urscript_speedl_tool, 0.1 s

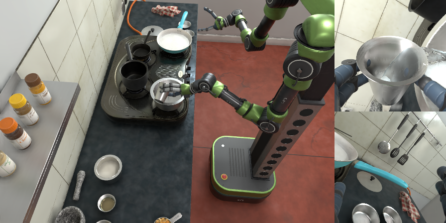R 245 1092 1623, -94 -5 32, 27 -68 68, 126, tips 0 -75 145, 12 74 147, -12 74 147. L -20 1039 909, -99 16 2, 15 93 34, 54, tips 0 36 145, 12 -36 147, -12 -35 146. Camera 1226, 0 80 60, 100 0 0

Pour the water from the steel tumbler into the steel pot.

speedl(in_tool([0.000, 0.000, 0.000, 0.00, 0.00, 0.00]), a=5) # right
rq_move(0) # right
set_thumb([0.000, 0.000, 0.000]) # right
set_index([0.000, 0.000, 0.000]) # right
set_middle([0.000, 0.000, 0.000]) # right
speedl(in_tool([0.030, -0.012, -0.011, 0.21, 0.01, 0.48]), a=5) # left
rq_move(176) # left
set_thumb([0.000, 0.000, 0.000]) # left
set_index([0.000, 0.000, 0.000]) # left
set_middle([0.000, 0.000, 0.000]) # left
